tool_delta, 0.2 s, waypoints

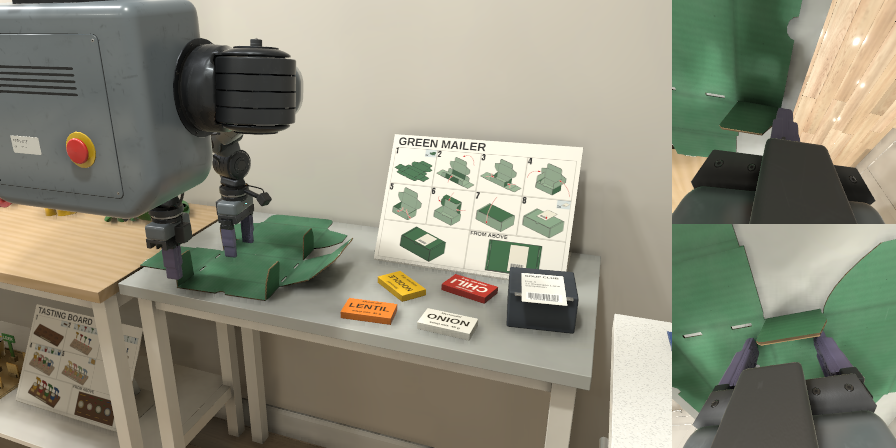R -255 601 1396, 0 100 0, 33 0 94, 80. L -362 574 1193, 0 100 -1, -33 -1 -94, 0. Base. Camera 616, -1 37 93, 100 3 0

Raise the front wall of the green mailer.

R500499508500500500501 L499486483501500500500 B500500500
